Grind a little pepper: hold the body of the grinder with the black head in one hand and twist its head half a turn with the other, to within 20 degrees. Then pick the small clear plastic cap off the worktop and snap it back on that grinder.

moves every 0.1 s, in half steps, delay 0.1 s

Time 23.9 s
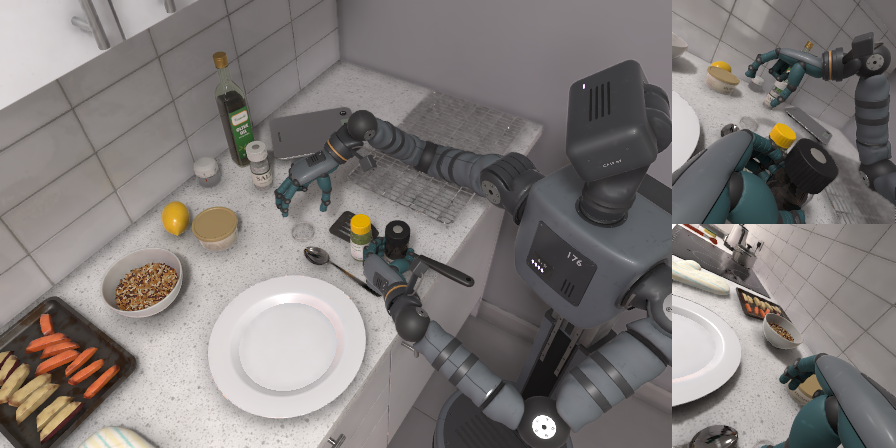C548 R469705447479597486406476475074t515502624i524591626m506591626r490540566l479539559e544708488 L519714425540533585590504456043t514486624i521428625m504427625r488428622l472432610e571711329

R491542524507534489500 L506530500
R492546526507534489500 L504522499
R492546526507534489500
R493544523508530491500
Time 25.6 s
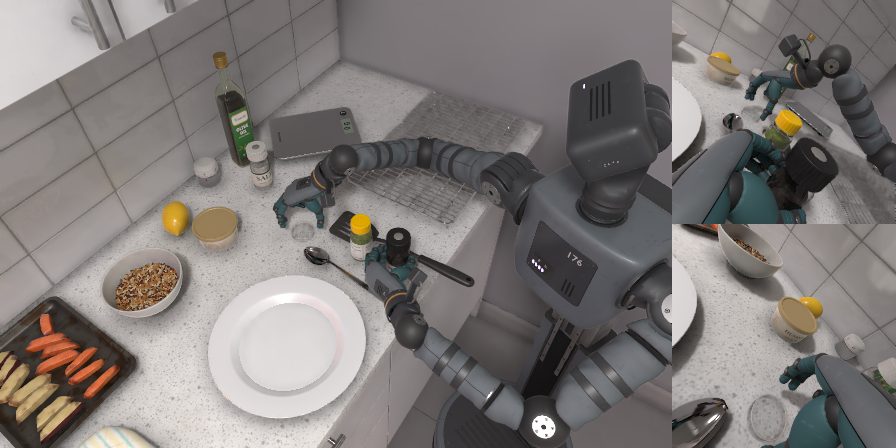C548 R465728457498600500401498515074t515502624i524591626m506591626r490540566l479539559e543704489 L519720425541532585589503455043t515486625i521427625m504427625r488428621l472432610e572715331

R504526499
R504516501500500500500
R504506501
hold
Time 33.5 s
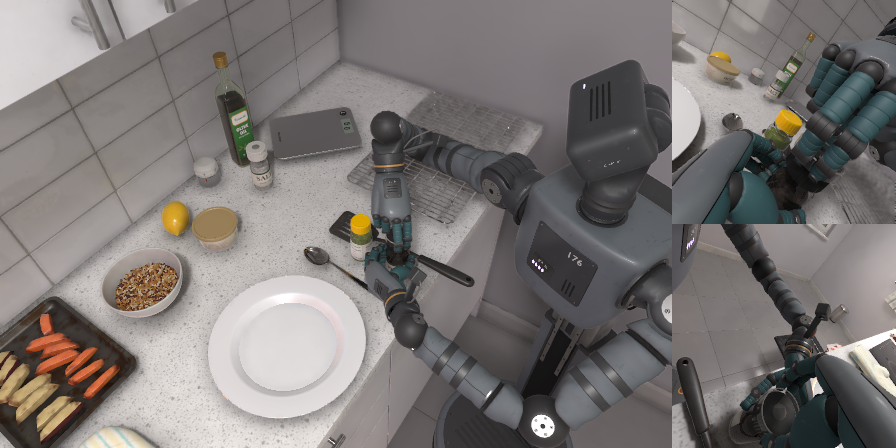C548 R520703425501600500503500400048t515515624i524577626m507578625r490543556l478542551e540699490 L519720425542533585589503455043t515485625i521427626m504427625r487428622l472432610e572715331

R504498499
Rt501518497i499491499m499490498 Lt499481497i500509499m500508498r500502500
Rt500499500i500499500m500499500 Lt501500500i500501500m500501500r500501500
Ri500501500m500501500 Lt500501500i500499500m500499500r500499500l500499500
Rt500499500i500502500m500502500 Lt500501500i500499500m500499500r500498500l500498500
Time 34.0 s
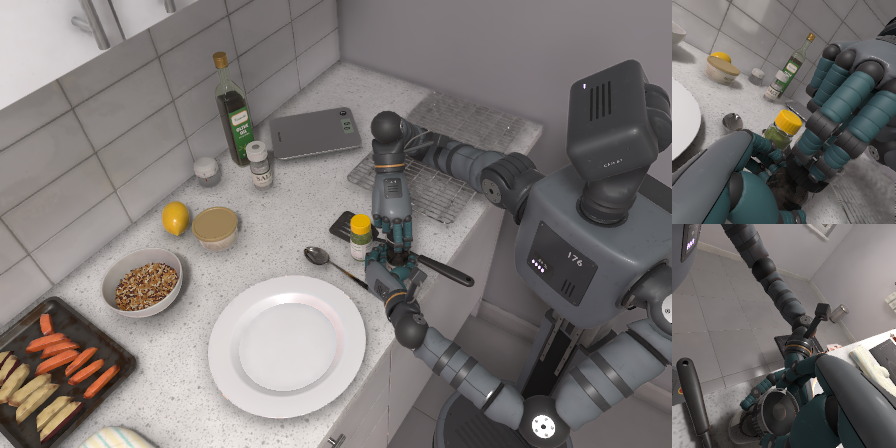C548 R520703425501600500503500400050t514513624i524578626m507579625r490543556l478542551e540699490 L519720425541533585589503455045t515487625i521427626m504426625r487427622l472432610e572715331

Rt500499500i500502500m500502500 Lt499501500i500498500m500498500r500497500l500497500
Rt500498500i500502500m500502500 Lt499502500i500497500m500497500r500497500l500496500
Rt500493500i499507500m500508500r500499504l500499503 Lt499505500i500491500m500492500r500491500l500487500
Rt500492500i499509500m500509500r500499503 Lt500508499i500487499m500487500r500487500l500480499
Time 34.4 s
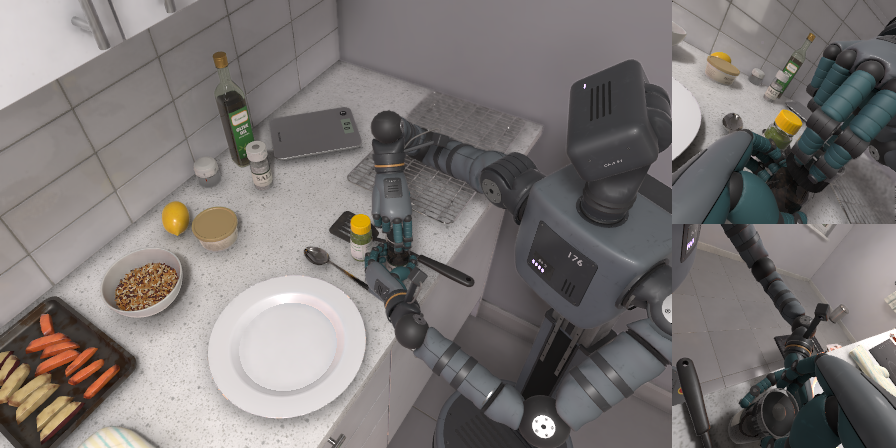C548 R520703425501600500503500400055t514511624i525580626m507581625r490543556l478542551e540699490 L519720425541532585589503455050t515489625i521424626m504424625r487425622l472429610e572715331

Rm500506500r500498506l501498506 Lr500488500
Rt501498500r500499504l500499504 Lt500503500
Rr500500504l500500503
Rm499500500r500500503l500500502
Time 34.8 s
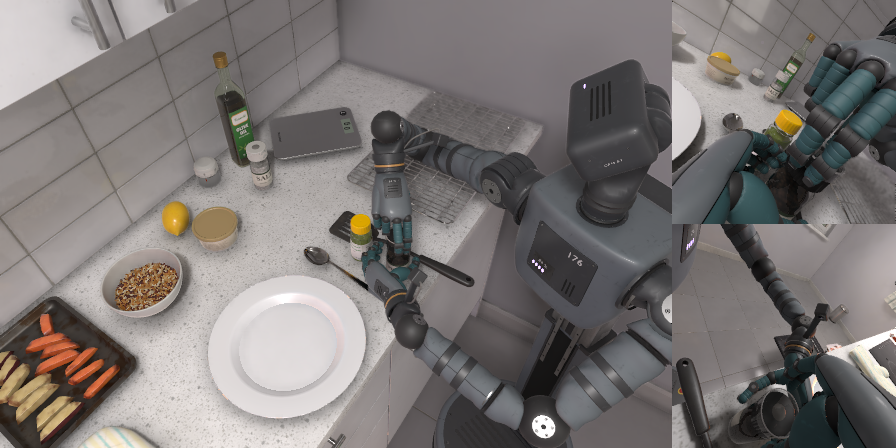C548 R520703425501600500503500400071t515504624i524589626m507589625r490541562l478539556e540699490 L519720425541532585589503455070t515496624i521411625m504411625r487411622l472409609e572715331

R504492499 L501498496
R504480499r500500502l501500501 L497496486
R501464504500502500500r500500502l501500501 L490494470
R495450510502504499500r500499501 L482494451
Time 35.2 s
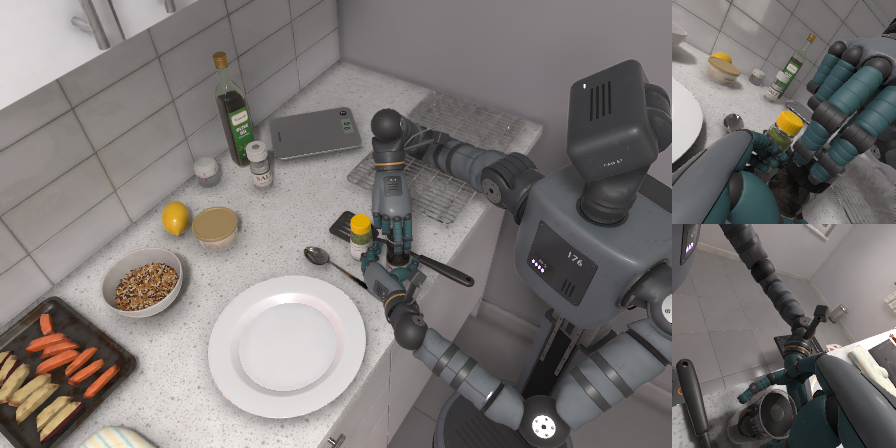C548 R520701425501600500503500400071t515504624i524589626m506589625r490541565l478540558e539697490 L519720424541532585589503455070t515496624i521411625m504411625r487410622l472409609e572715331

R477456527504510499500 L473486439e496484487
R456480551503520497500 L468474430e491474484
R441500568504526494500 L469466432e489470487
R435506577507528496500 L473464439
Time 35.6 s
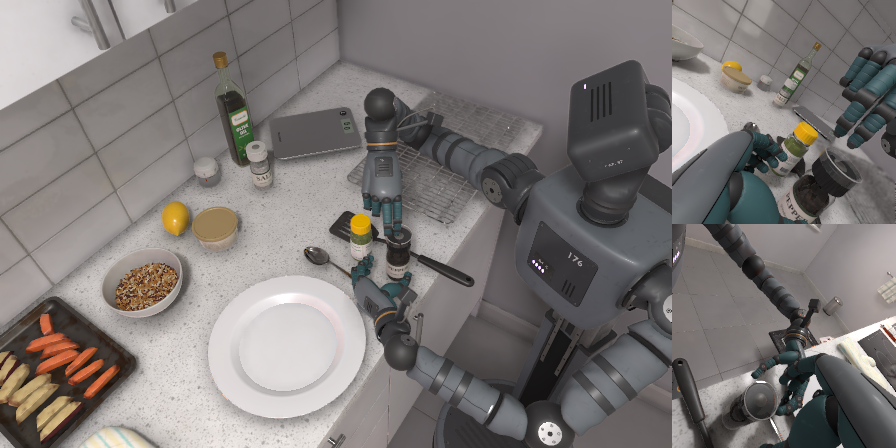C548 R514693431503600501495502400071t515504624i524589626m506589625r490540566l479540559e538692491 L512717411541532585589503455070t515496624i521411625m504411625r487410622l472409609e572712327

R436508578507528496500 L482470453
R437510576507528496500 L492480469
R442518572506530498500e508498506 L499488484
R452534565505532503500e518510509 L502494493
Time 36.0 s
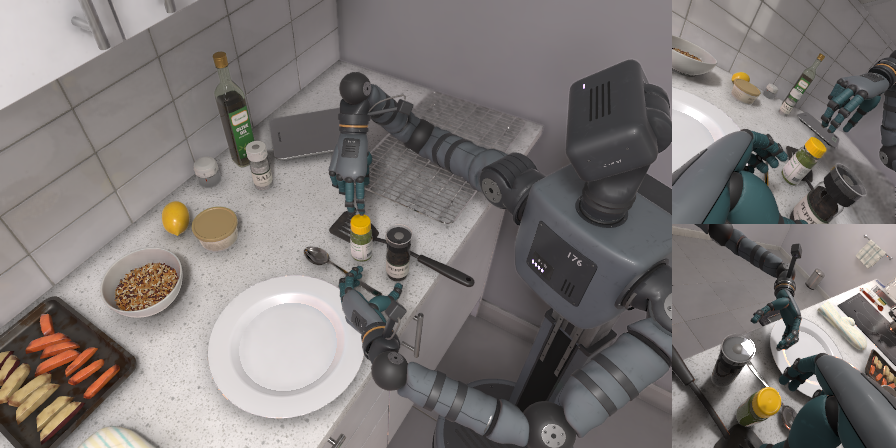C548 R500695448508600504474506404071t515504624i524589626m506589625r490540566l479540559e538693491 L507711401541532585589503455070t515496624i521411625m504411625r487410622l472409609e571707325

R472552549500532506500e530536509 L504498499
R493564530496532512500e544558506
R506560517496526514500e552558506
R509542509497518511500e544536506
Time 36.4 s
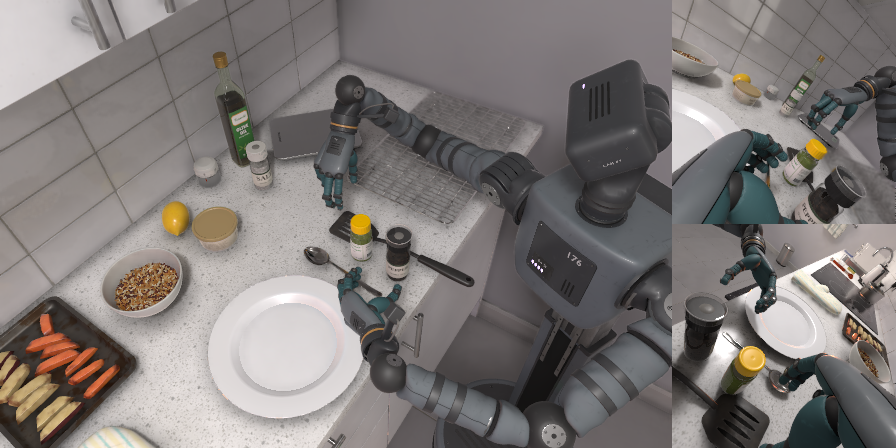C548 R492705459505600501451504413071t515504624i524589626m506589625r490540566l479540559e545700492 L507710400541532585589503455070t515496624i521411625m504411625r487410622l472409609e571707325

R506524504e527516506
R503510501501504502500e509502503
hold
R504498499500500500500
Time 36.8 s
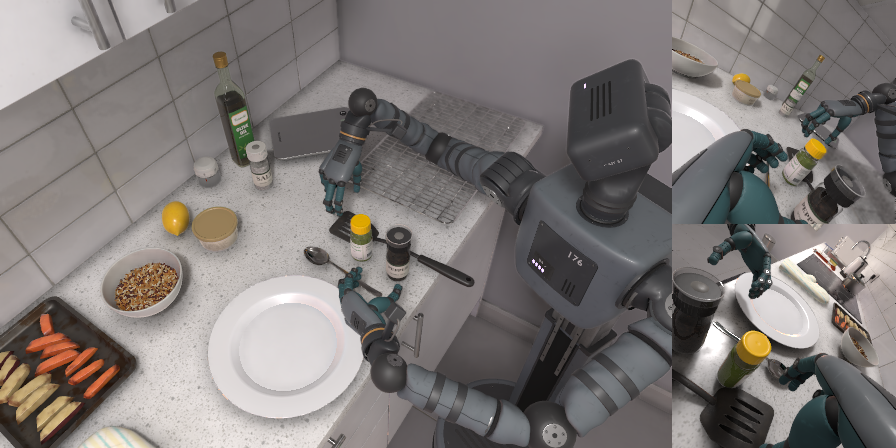C548 R493712460500600500444500417071t515504624i524589626m506589625r490540566l479540559e552706493 L507710400541532585589503455070t515496624i521411625m504411625r487410622l472409609e571707325

hold
R506504498t500494500i500506500m500506500
R506514498499500498500t500489500i500512500m500512500
R506528500497498497500t500488499m500513500
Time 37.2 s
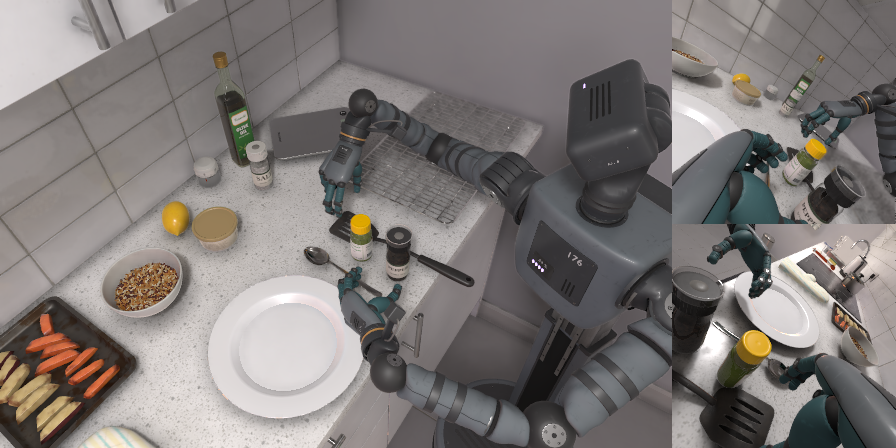C548 R493713460500600500444500417078t515500625i524593626m506593626r490540566l479540559e552706493 L507710400541532585589503455070t515496624i521411625m504411625r487410622l472409609e571707325

R506542500496498495500
R506550500496500493500i500503499
R506550498496500493500
R506544498496498495500
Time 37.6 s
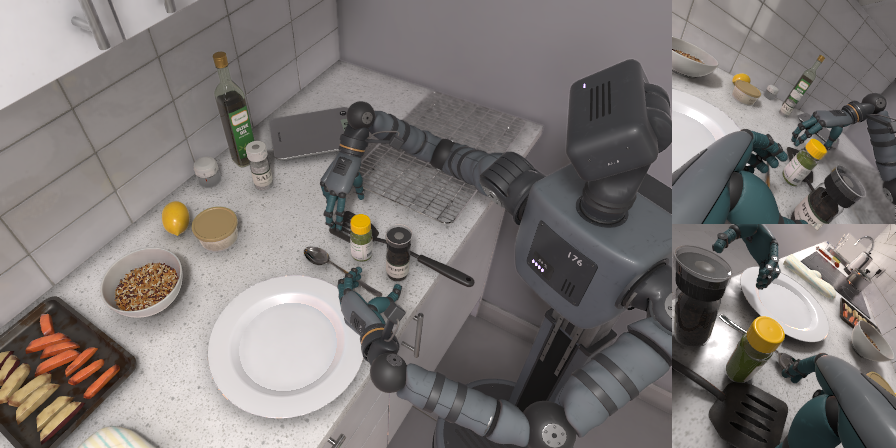C548 R494722460505600497444500417096t515491624i524602625m506604626r490540566l479540559e555710492 L507710400541532585589503455070t515496624i521411625m504411625r487410622l472409609e571707325

R504534501497500497500
R504528501
R504526499500500500500
R504524499
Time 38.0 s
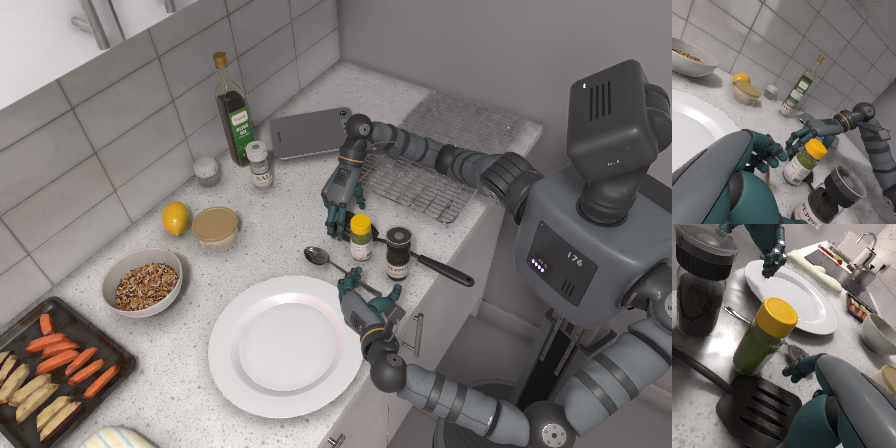C548 R494730460507600495445500417096t515490624i524603625m506604626r490540566l479540559e558713491 L507710400541532585589503455070t515496624i521411625m504411625r487410622l472409609e571707325

R504520499
R504514499
hold
hold
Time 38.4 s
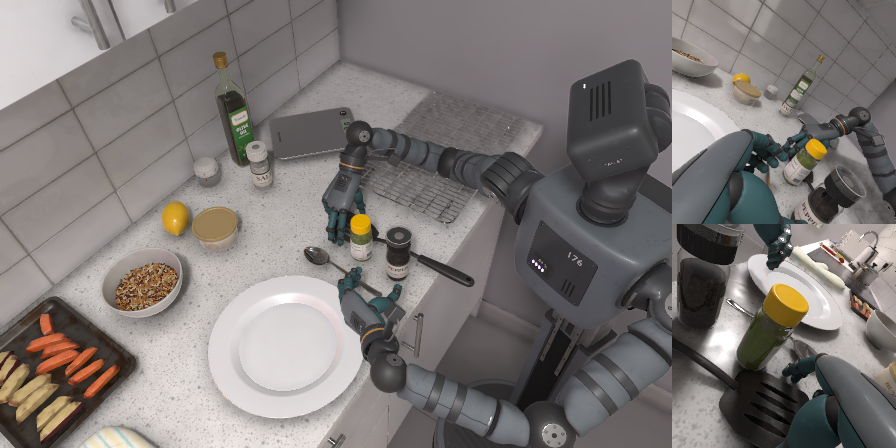C548 R494734460507600495445500417096t515490624i524603625m506604625r490540566l479540559e559715491 L507710400541532585589503455070t515496624i521411625m504411625r487410622l472409609e571707325

hold
R504500499t500509501i500492501m500495500
Rt500514501i500487501m500489500
Rt500514500i500488500m500488500
Rt500504500i500497500m500488500
Rt500504501i499500500m500501500
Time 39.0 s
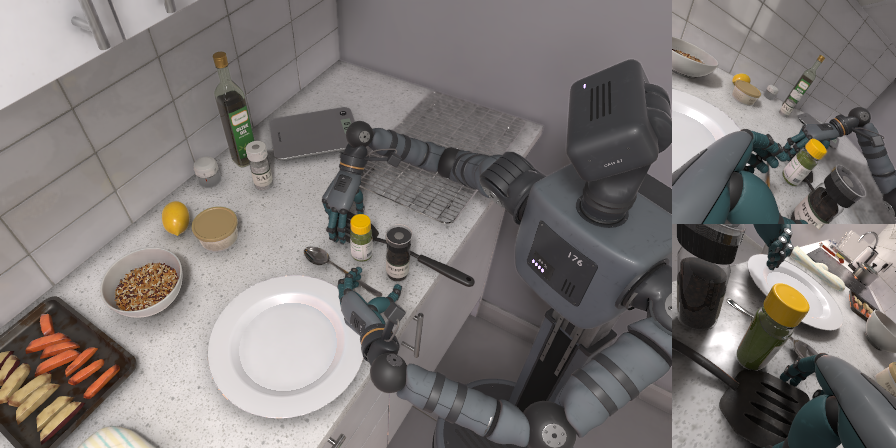C548 R494734460507600495445500417080t515500624i524594625m506596625r490540566l479540559e559715490 L507710400541532585589503455070t515496624i521411625m504411625r487410622l472409609e571707325

Rt500510501i499497501m500499500r500501498l500500498
Rt500517501i500494501m500498500r500500497
R501500502t500514501i500493501m500496500r500500497l501500497
R496500508t501514500i500491500m500493500r500500497
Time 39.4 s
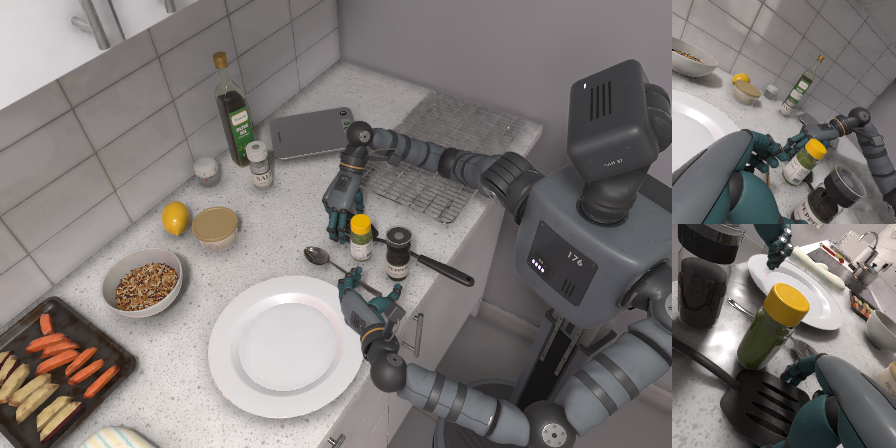C548 R494734460507600495445500417078t515502625i524595626m506596625r490540564l479540557e559715490 L507710400541532585589503455070t515496624i521411625m504411625r487410622l472409609e571707325

R491500518500502500500i499490501r500500497l501501498
R483500531500504500500i499491501r500500497l500500498
R475500540500504500500r500500497l500500498
R472500543501504502500
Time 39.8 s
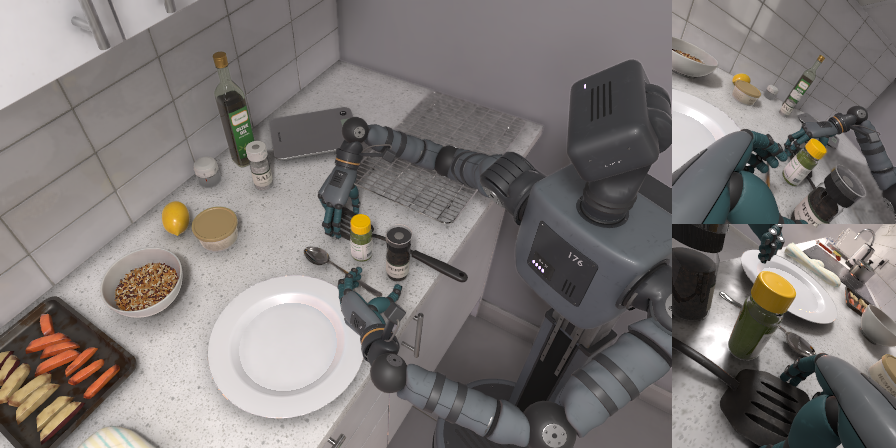C548 R491734465507600494443500418078t515502625i524594626m506596625r491540560l479540554e558714491 L507710400541532585589503455070t515496624i521411625m504411625r487410622l472409609e571707325

R473500545503504501500r500501497l500501498
R470500548503506501500t496514500
R472500543500506500500
R480500534t499514500r499501499l500501499
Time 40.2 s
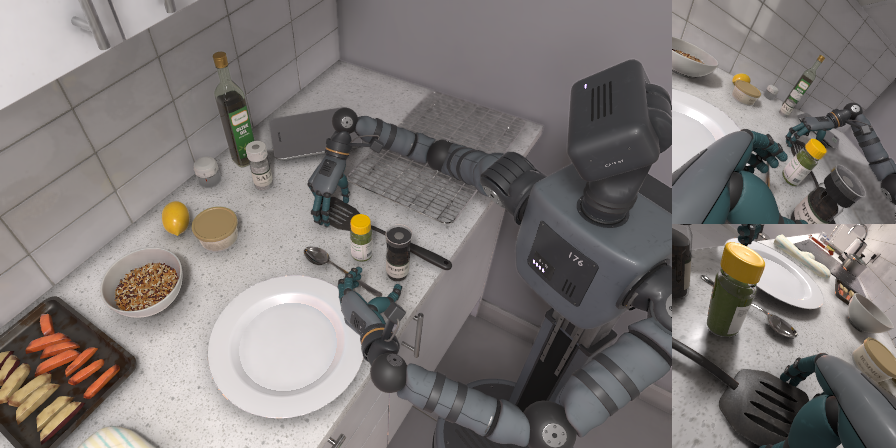C548 R484734475507600494441499420078t515502625i524594626m507596625r491541557l479541552e553710492 L507710400541532585589503455070t515496624i521411625m504411625r487410622l472409609e570707325

R489500523503502501500
R497500509
Rt501514500r500502499
hold
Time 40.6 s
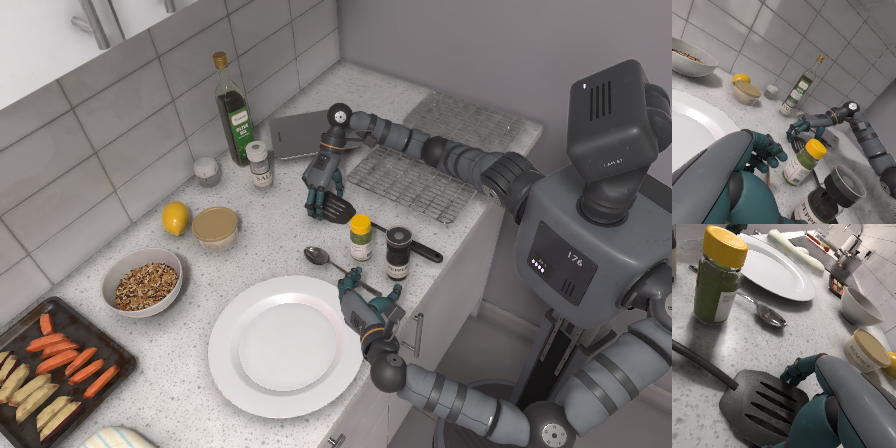C548 R481734479507600494439500420078t515502624i524594626m507596625r490542556l478542551e551707492 L507710400541532585589503455070t515496624i521411625m504411625r487410622l472409609e571707325

hold
R504500501t501507500i500496500m500497500r499500500
Rt499500500i500500501m500500501r500499500
Rt500499500i500501500m500501500
R504500499t500499500i500501500m500502500
Rt500499501i500502500m500503500
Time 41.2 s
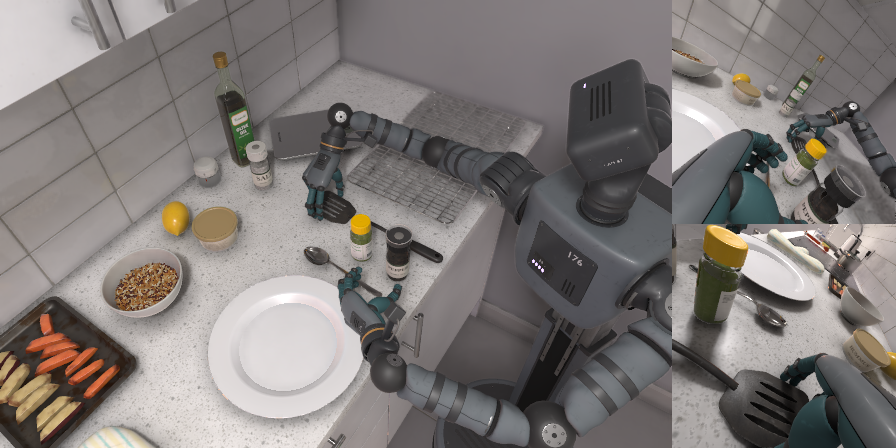C548 R481734480506600494439500420081t515500624i524595626m507597625r490542556l478542551e551707492 L507710400541532585589503455070t515496624i521411625m504411625r487410622l472409609e571707325

Rt500498500i500503500m500504500
Rt500492500i500507500m500509500r500499502l500499503
Ri500504500m499509500r500498506
Ri500502500m499508500r500499505l501497504
Rl501499505
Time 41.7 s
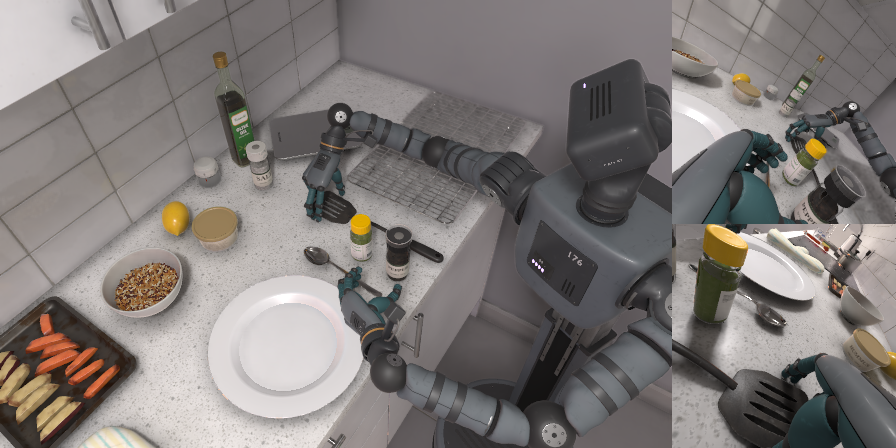C548 R481734480506600495439500421096t515492624i524602625m507604625r490541559l478541553e551707492 L507710400541532585589503455070t515496624i521411625m504411625r487410622l472409609e571707325

R504494499r500500502
R504486499r500500502
R503470497i500502499m500497500r500500502l500500502
R503450497m500495500r500500502
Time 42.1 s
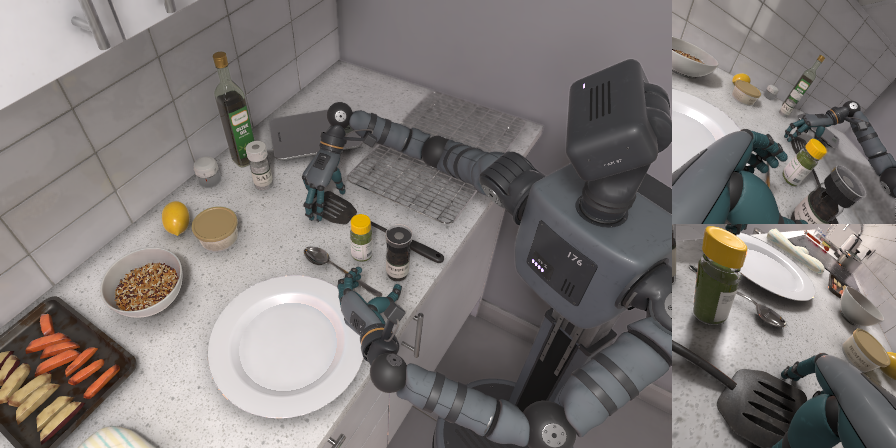C548 R481733480507600495439500420096t515491624i524600626m506608625r490540563l479540558e550707492 L507710400541532585589503455070t515496624i521411625m504411625r487410622l472409609e571707325

R499432496500500500500m500495500r500500502e482460508
R494420494r500500502
R493420492
R493428492
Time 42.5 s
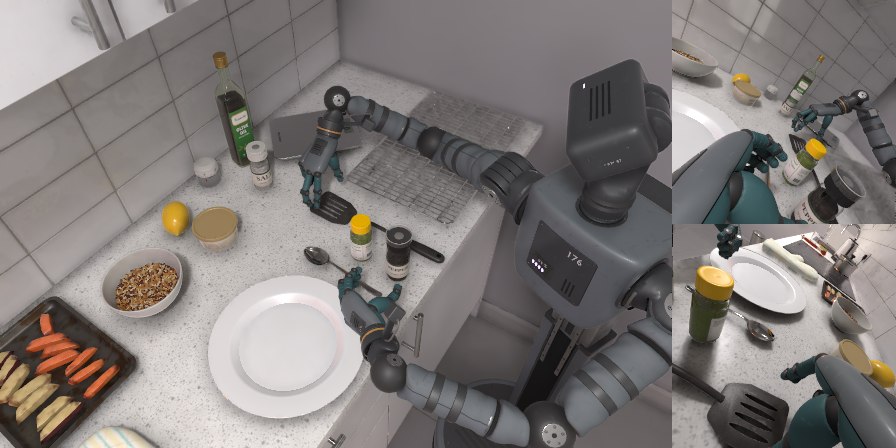C548 R480720479507600495439500421094t515491624i524598627m506603625r490540565l479539560e547700493 L507710400541532585589503455070t515496624i521411625m504411625r487410622l472409609e571707325

R496444493
R498464494
R501482497
R502492499
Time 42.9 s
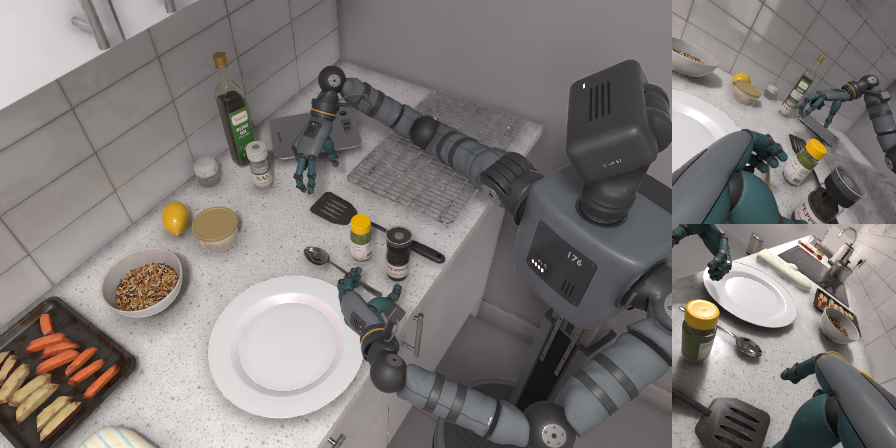C548 R478708477507600495439500421094t515491624i524598627m506603625r490540566l479539560e543692493 L507710400541532585589503455070t515496624i521411625m504411625r487410622l472409609e571707325

R504498499
hold
hold
hold
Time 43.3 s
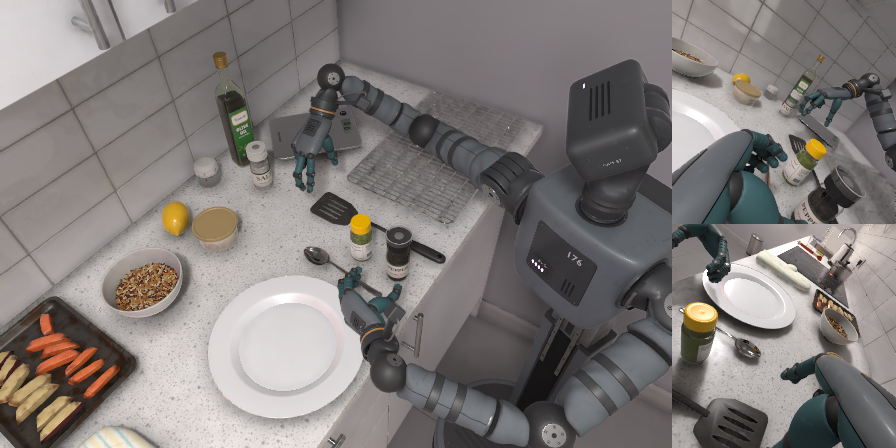C548 R478707477507600495439500421094t515491624i524598627m506603625r490540566l479539560e542692493 L507710400541532585589503455070t515496624i521411625m504411625r487410622l472409609e571707325

hold
hold
hold
hold
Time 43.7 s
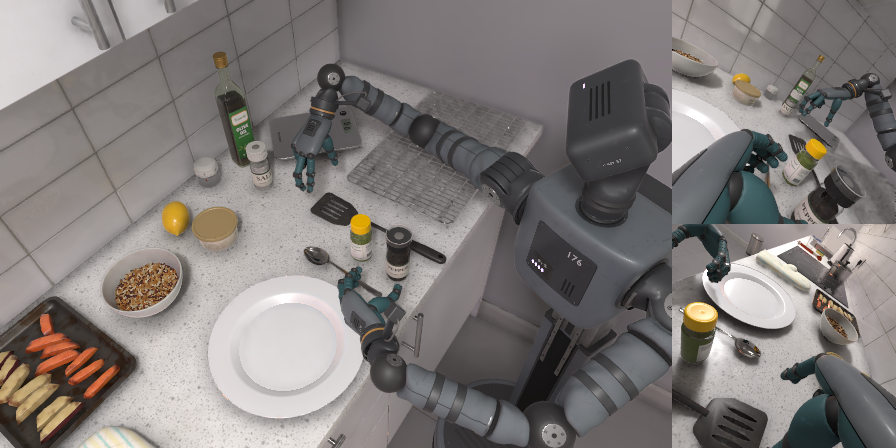C548 R478707477507600495439500421094t515491624i524598627m506603625r490540566l479539560e542692493 L507710400541532585589503455070t515496624i521411625m504411625r487410622l472409609e571707325

hold
hold
hold
hold
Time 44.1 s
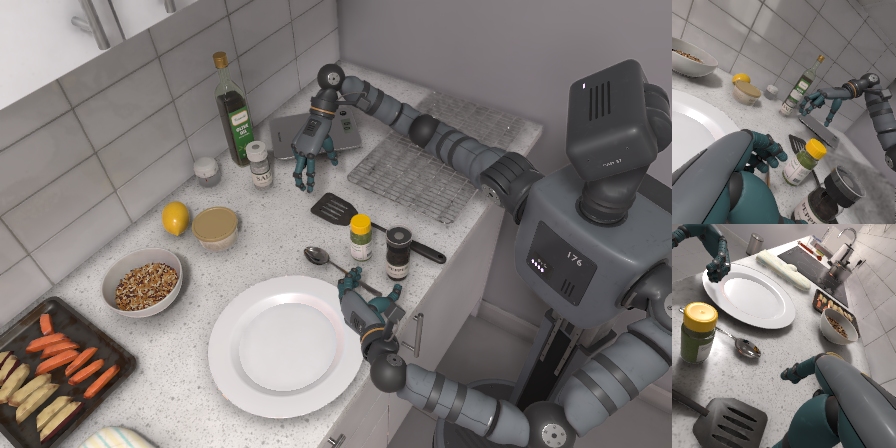C548 R478707477507600495439500421094t515491624i524598627m506603625r490540566l479539560e542692493 L507710400541532585589503455070t515496624i521411625m504411625r487410622l472409609e571707325

done
